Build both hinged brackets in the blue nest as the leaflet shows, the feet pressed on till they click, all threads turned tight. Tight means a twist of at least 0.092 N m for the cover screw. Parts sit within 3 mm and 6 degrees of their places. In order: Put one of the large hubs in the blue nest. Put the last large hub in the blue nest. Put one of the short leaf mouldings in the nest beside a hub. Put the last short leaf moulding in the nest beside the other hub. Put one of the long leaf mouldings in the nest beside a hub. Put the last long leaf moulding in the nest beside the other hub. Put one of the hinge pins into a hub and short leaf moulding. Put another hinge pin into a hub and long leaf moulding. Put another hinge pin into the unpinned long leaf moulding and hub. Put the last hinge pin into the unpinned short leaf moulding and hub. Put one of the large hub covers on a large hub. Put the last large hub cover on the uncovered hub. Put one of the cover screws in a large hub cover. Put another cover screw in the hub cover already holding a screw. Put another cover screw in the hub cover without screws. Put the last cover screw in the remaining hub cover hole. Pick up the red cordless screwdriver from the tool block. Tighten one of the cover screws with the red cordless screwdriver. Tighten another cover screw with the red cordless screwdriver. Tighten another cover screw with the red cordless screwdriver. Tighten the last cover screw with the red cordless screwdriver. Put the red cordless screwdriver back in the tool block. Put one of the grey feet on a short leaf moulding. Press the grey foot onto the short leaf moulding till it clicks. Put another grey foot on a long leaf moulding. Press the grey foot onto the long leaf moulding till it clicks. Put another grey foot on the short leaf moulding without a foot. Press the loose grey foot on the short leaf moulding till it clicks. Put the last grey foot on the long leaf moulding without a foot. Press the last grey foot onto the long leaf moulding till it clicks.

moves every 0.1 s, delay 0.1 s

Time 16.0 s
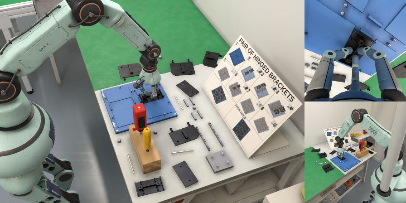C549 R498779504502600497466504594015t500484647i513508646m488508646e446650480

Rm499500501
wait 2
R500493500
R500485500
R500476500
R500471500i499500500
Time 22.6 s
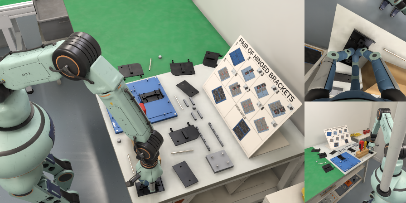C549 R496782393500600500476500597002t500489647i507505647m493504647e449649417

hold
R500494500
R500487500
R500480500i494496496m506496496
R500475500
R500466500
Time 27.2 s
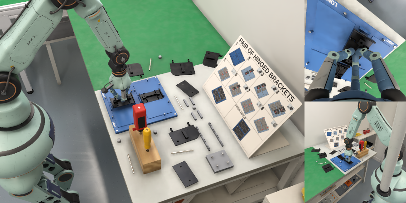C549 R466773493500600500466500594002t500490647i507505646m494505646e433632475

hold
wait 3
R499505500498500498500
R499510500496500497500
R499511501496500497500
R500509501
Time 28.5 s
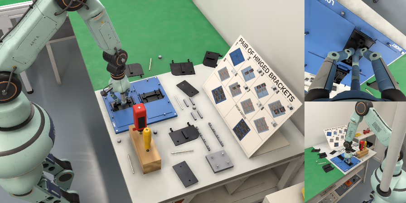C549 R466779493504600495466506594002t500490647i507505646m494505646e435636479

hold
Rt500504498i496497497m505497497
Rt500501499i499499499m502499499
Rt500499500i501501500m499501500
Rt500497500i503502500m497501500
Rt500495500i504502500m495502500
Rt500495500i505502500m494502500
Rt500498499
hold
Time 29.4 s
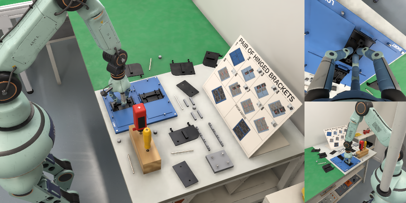C549 R466779493504600495466506594011t500484647i510507646m490507646e435636479

hold
Rt500501500
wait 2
R500494500
R500487500
R500481500
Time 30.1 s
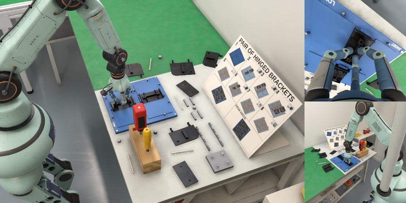C549 R466777493504600495466506594014t500485646i513508646m487508646e435635478

R499478500
R499481500
R500487500
R501494500
hold
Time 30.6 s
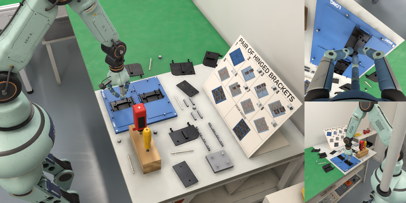C549 R466768493504600495466506594014t500485646i513508646m487508646e429628475

R500500500
hold
Rt500499500i501500500
Rt500490504i509505504m492505504
Rt500469507i527515507m473515507
Rt500451504i546526503m454526503
Rt500447497i548528496m452528496
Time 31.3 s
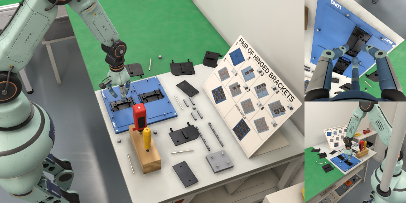C549 R466768493504600495466506594069t500456653i536521653m464521653e429628475

Rt500464494i535520493m465520493
Rt500479494
hold
hold
hold
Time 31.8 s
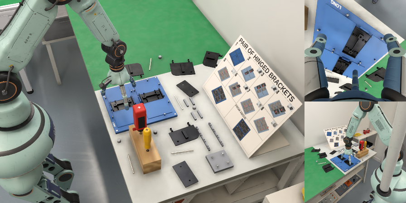C549 R466768493504600495466506594142t500417646i571541646m429541647e429628475

Rt500501500
R500499500t500511501i491495500m508495500
R501496500t500514500i489494500m511494500
R503494499t500512500i490494500m510494500
R509495498t500508500i490494500m509495500
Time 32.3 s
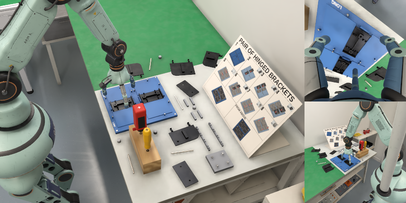C549 R466767493504600495466506594127t500429647i562536647m438536647e428628475

R515497497500502500500t500506500i490494500m510495500
R520498496500508500500i490494500m510495500
R524499496501512500500t500505500i490494500m509495500
R528499495501513500500t500507500i490494500m510494500
R532500493501513500500t500508500i490494500m510494500
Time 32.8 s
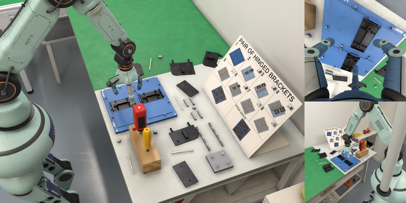C549 R478766491503600495480505598097t500439647i546526647m453528647e433630472

R535500492501514499500t500509500i490494497m510494499
R536500491501515499500t500509500i490494493m510494494
R537500489501516499500t500509500i490494489m510494490
R536500487501516499500t500508500i489494489m511494488
R536500486501517499500t500511493i490495492m510494491
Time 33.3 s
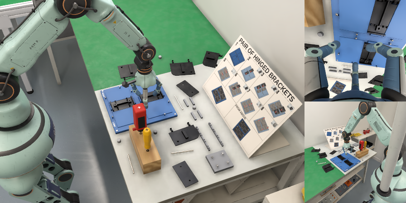C549 R497766485502600496509503600062t500453647i529517636m470518638e441637468

R535500483501518500500t500512490i491495496m509494495
R534500481501519500500t500512488m508495498
R534500480501520499500t500512492i496497500
R533500479501520499500t500509495i497498500m504498500
R532500479501520499500t500507498
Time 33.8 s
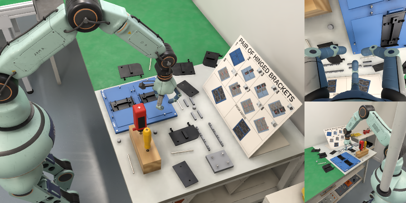C549 R514766476501600498540502592035t500470634i521512633m480511633e448644463

R531500478501521500500t500505499
R529500476501522500500t500504500
R525500476500522500500t500504500
R520500476500522500500
R515501476501522499500
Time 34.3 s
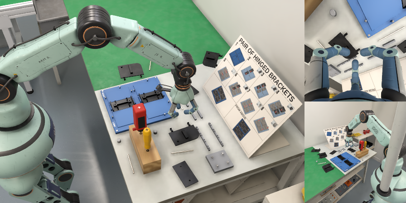C549 R529766464500600499573501569028t500478633i519511632m481511633e456654456

R512502477501522499500
R509504480501521500500
R506508485500516500500
R504514490500508500500
R502517495500502500500
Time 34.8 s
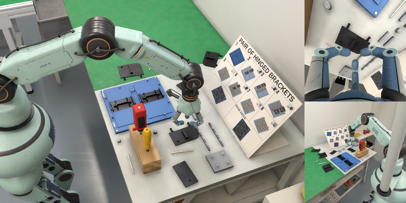C549 R534769453500600500592500539027t500479633i519511632m481511633e460661450

R501517498
R501513500
R500509500
R500505500
R500502500
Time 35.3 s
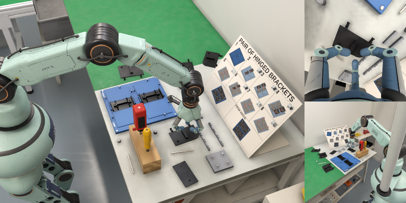C549 R534776452500600500592500538027t500479633i519511632m481511633e461666449

hold
hold
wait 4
R500508499
R499516498
R499518498
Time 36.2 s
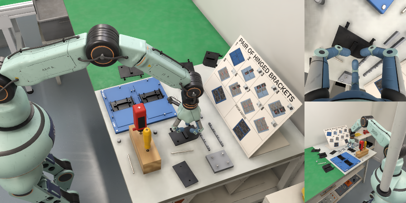C549 R534779452500600500592500538027t500479633i519511632m481511633e462668449

R500516499
R500514499
R500511499
R500506500
hold
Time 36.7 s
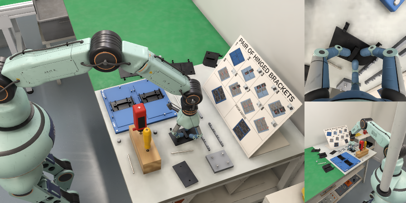C549 R534786451500600500592500538027t500479633i519511632m481511633e463672449

hold
hold
Rt500504500i496498500m505497500
hold
Rt500504500i496498500
Rt500499500i496498500m505497500
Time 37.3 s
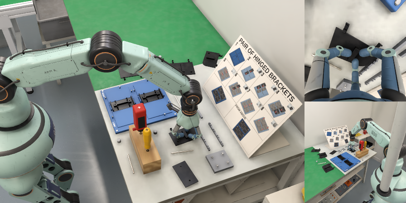C549 R534786451500600500592500538019t500482633i516509632m486508633e463672449

Ri496498500m505497500
Ri496497500m501500500
R500501500500501500500i496497500
Ri496497500
Ri495497500
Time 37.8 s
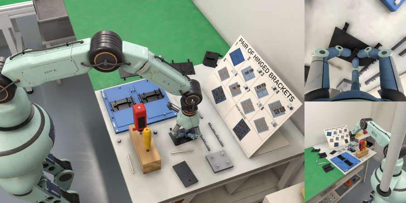C549 R534786451500600500593500538015t500480633i511506633m488507633e463672449

Ri498498500
Rt500504499i498498498m503498498
Rt500505497i497498496m506496496
hold
Rt500505498i496496497m504497498
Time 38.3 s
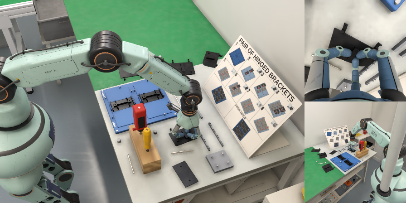C549 R534786451500600500593500538011t500481632i508506632m490506631e463672449

Ri498496498m502498499
Rt500504499
Ri498495498
R500496500
R500490500
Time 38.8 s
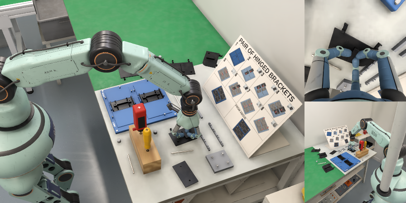C549 R534786451500600500593500538010t500482633i507506632m492506631e463672449

R500482500
R500475500
R498470503499497500500m500497499
R496466508499493500500
R494471514500484500500
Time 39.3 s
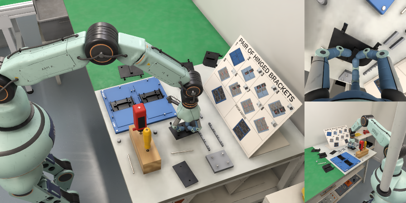C549 R534774452500600499591500541009t500482633i507506632m491506631e461665449

R493483519500471501500
R491493523500463501500t500505497i499495497
R488498526500461501500
R484500528500461501500
R481500529500461500500
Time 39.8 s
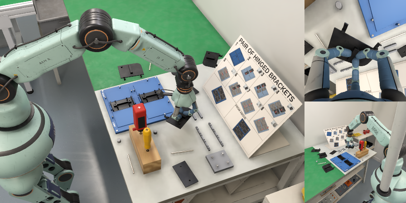C549 R529767464500600499554501584009t500482633i507506632m491506631e457656455

R477500529501460500500
R474499529501460501500
R471500528500461501500
R469500527500461500500
R467499528500460500500
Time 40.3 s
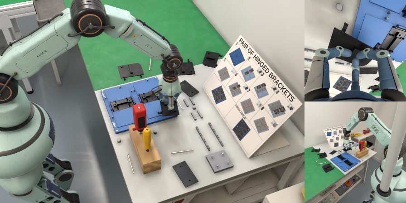C549 R515767480500600500483500598009t500482632i507506632m491506631e451649463

R465500528500460501500m500498500
R464500527500461501500
R461500526501461501500
R459500524501461501500
R456500522500461501500
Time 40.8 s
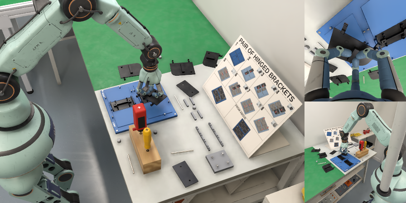C549 R493767495500600500416500555010t500482632i507506632m491506632e440638472

R454499521500460500500
R452500518500461500500
R452501515500461501500
R456502513500461501500
R463507510501468501500
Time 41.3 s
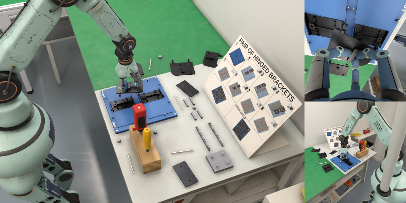C549 R468767505500600499401500483010t500482632i507506632m491506632e429631479

R471515507501481501500
R482518505500492501500
R492517503i499495498m500497499
R498512501500500500500
R501506500
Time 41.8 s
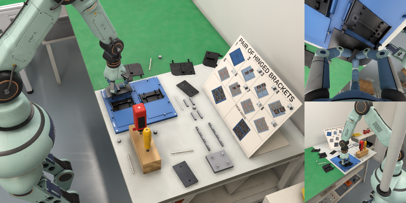C549 R459775508499600500406499466010t500482632i507506632m491506632e429633483

hold
hold
hold
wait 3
R499502499500500502500
R499505499501501505500
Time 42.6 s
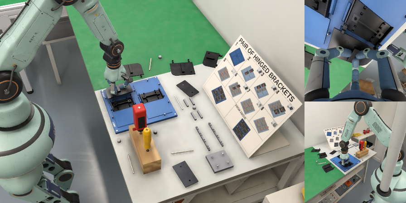C549 R459776507499600500406499466010t500482632i507506632m491506632e431634484

R499507500
R500507500
R500507499
R500506499
R501505499
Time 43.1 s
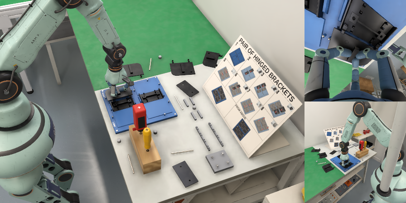C549 R459779507495600501406496467010t500482632i507506632m491506632e433637484

R501505499
R500505499
R500503500
R500501500
hold
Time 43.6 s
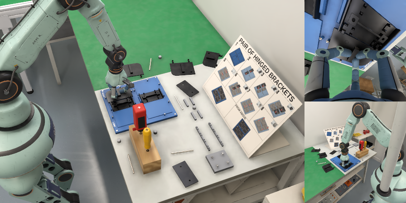C549 R459782507495600501406496467010t500482632i507506632m491506632e434639485

hold
Rt500502499i500498499m500498500
Rt500499500i499500500m501500500
Rt500498500i502501500m498501500
Rt500496500i504502500m496502500
Rt500494500i511505500m490505500
hold
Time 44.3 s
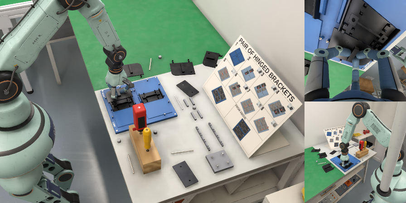C549 R459782507495600501406496467014t500479633i509507632m490507632e434639485

Rt500501500m494503501
hold
Ri501500500
R500499500
hold
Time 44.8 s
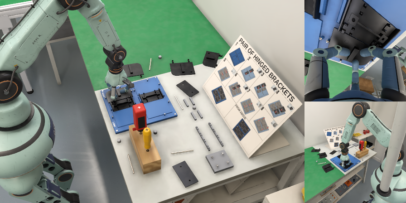C549 R459782507495600501406496467027t500478633i518511633m482511633e434639485

R500499500
R500499500
R500499500
hold
hold
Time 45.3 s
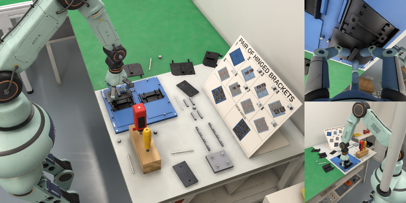C549 R459781507495600501406496467027t500478633i518511633m482511633e434638485

R500492500
R500484500
R499477500
R499472500
R500466500
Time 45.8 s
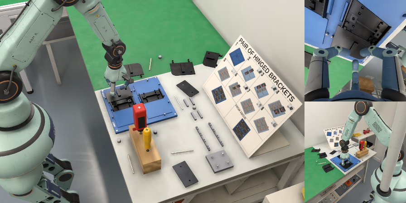C549 R459772507496600501406496467027t500478633i518511633m482511633e429632481

R500465500
R500473500
R500483500
R500492500
hold
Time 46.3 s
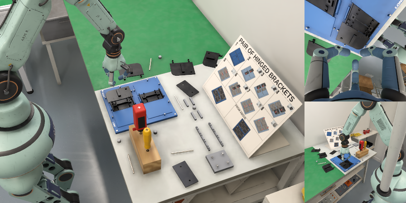C549 R459759507496600501406496467027t500478633i518511633m482511633e423625477

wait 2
B501501500
B505505500
B511511500
B517517500
B521522500
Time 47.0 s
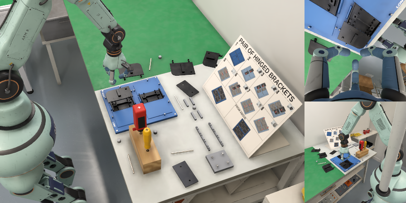C549 R461759510496600501406496467027t500478633i518511633m482511633e425624482

B526527500
B530531500
B532533501
B534535501
B534536500
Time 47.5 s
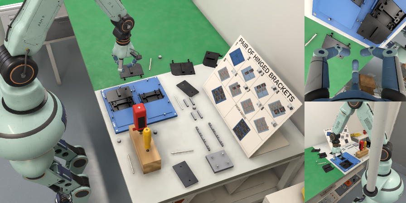C549 R470759531495600501406496467027t500478633i518511633m482511633e435624503

B534536500
B533534500
B531532500
B528529500
B524525501
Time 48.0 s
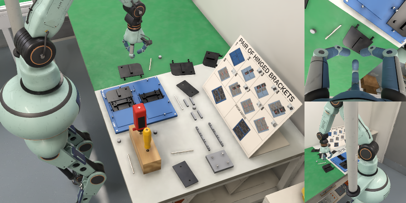C549 R480759552495600501406496467027t500478633i518511633m482511633e443624522

B520521501
B515515500
B509509500
R500499498500500500500
hold
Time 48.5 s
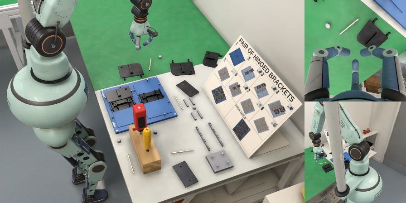C549 R485759566495600500406496467027t500478633i518511633m482511633e449624535

hold
R500500500
hold
hold
hold
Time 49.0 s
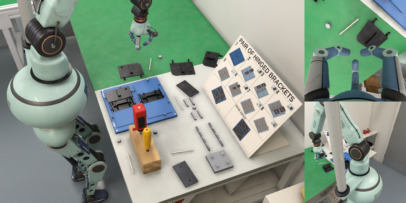C549 R485759565495600500406496467027t500478633i518511633m482511633e449624535

R508500501500506499500
R518501502500513499500
R530502503500521498500
R540503505500528497500
R548504506501534497500
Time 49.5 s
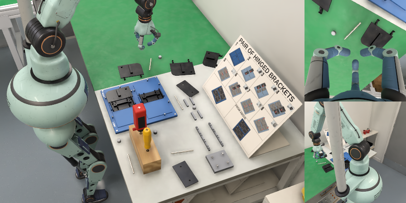C549 R493760566497600501401497484027t500478633i518511633m482511633e452627535

R552504506502538496500
R553504507502539496500
R554504507503539496500
R555504507503539496500
R555503506504539497500
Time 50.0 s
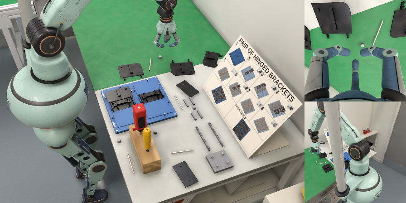C549 R520762569504600504414502550027t500478633i518511633m482511633e463638536

R553504506505539497500
R553504506505539497500
R549504506506539497500
R543503506507538497500
R538503505507539497500
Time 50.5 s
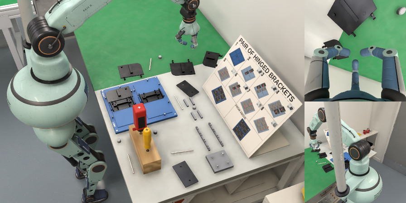C549 R551764573513599506477497597027t500478633i518511633m482511633e477657537

R533504504507537497500
R533506504506529498500
R534508505505520499500
R531516504503511499500
R524522503
